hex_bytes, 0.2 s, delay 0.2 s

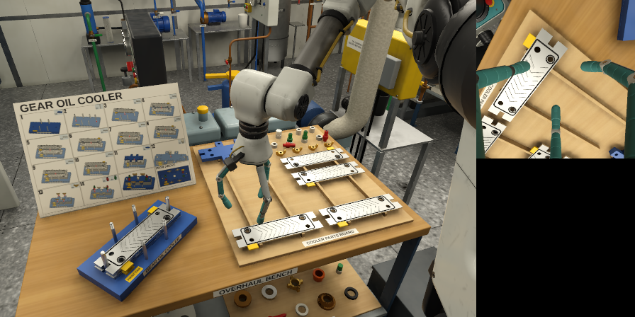R 31 547 604, -1 100 1, -43 -1 90, 86, tips 0 -50 199, 42 25 200, -42 25 199. Base. Camera 1483, 0 56 83, 100 -1 0

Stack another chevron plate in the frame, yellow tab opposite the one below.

7937A882680F7F381C818800800800800800800800800800800800800
